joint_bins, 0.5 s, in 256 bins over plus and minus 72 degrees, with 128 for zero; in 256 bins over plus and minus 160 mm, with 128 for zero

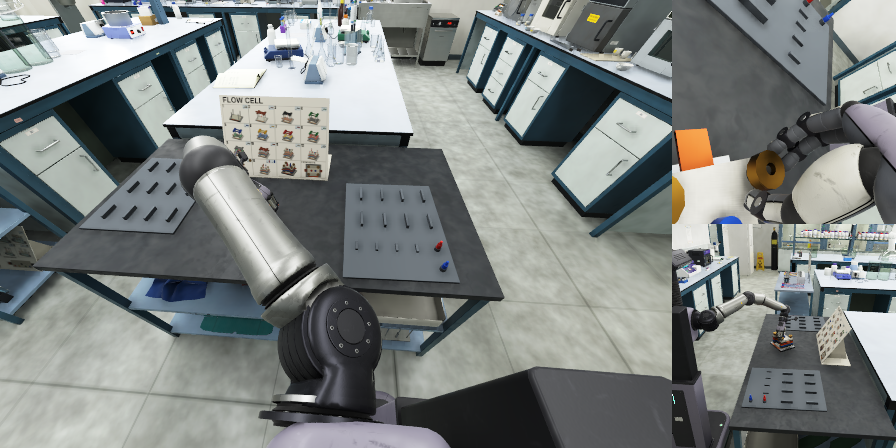R joints 119 39 -39 53 -4 -90 143, 305 -566 96, 0 0 -100, -96 30 0, 28, tips 14 19 104, 20 61 105, 5 58 104, -8 34 51. Torso joints 714. Base. Head -86 49. Camera 56 -80 604, 5 -66 -75, -100 -7 0

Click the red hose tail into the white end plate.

128 128 128 128 128 128 128 85 127 129 128 128 127 128 128 125 128 128 128 130 128 128 128 128 128 128
